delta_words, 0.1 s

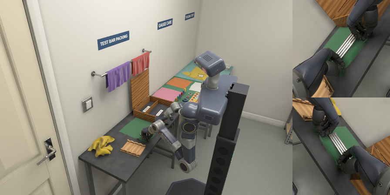R 110 1018 1332, -5 100 0, -99 -5 9, 0, tips 15 49 120, 22 53 125, 4 56 124, -13 51 122, -27 53 110. L 30 1018 1214, -3 100 4, 56 6 -82, 0, tips 14 -48 121, 21 -54 125, 5 -51 123, -12 -51 122, -27 -53 109. Base. Camera 1831, 1 48 88, 100 -1 0

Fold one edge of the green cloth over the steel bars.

R down 1 away 1 tipaway 0t503514493i498488495m500494498r500500500l500500500 L left 1 down 2 tipaway 0t504484492i499513495m500502499r500500500l500500500 B500500500
